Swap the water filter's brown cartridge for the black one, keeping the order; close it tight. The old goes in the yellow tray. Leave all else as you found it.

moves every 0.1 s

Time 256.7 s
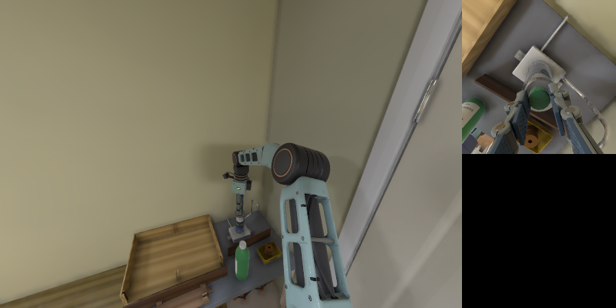C523 R508637399499600500533500594028e534537321

R503499498500525500500
R503499498500520499500
R502499498500518499500
R502499497500517499500
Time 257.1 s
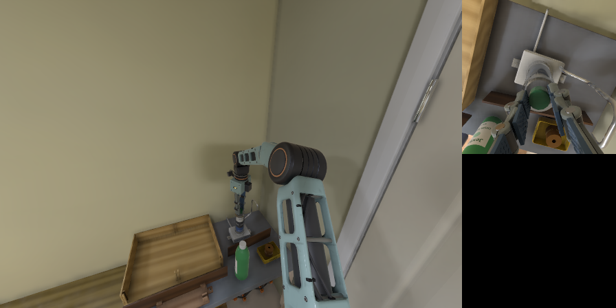C523 R508637399499600500560500580028e532536320

R502499497499517499500
R502499497499517499500
R502499497500518499500
R502499497500518499500
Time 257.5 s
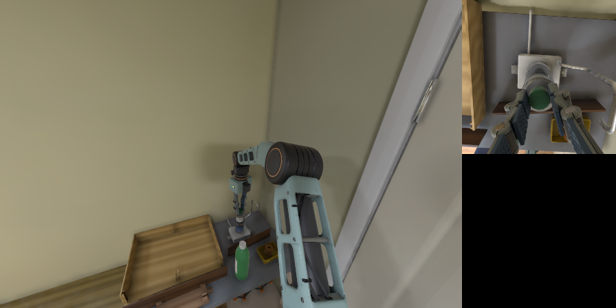C523 R508637399499600501577500564028e530535320

R502499497499518500500
R502499497499518500500
R502499497499517499500
R502499497499517499500
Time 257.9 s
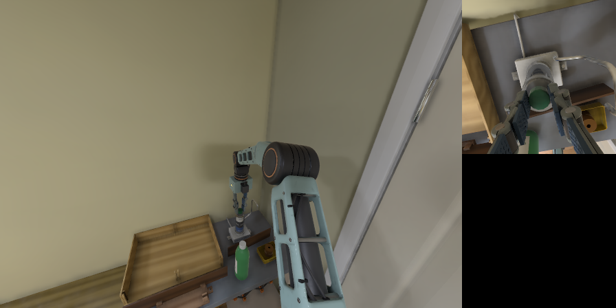C523 R508637400499600500593500538028e528535319

R502499497499517499500
R502499497500518499500
R502499497500517500500
R501499497499517500500
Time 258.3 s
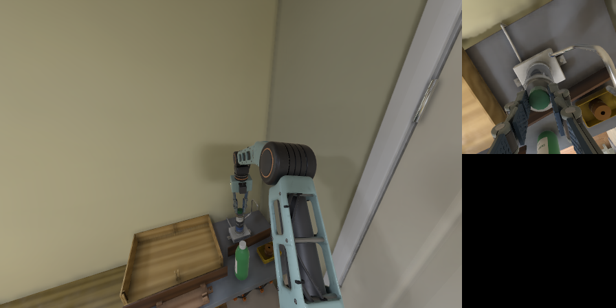C523 R508637400499600501599501512028e526534319

R501499497499520499500
R501499497499533500500
R501499497499546500500e493499499
R501499497499552500500
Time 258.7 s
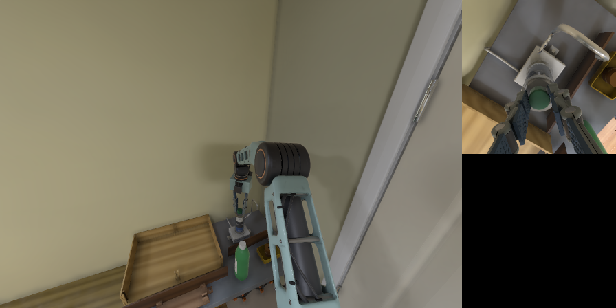C523 R508637400500600501594500466028e523534319

R501499497499553500500
R500499497499555500500
R500498497500553500500
R500498498500553500500
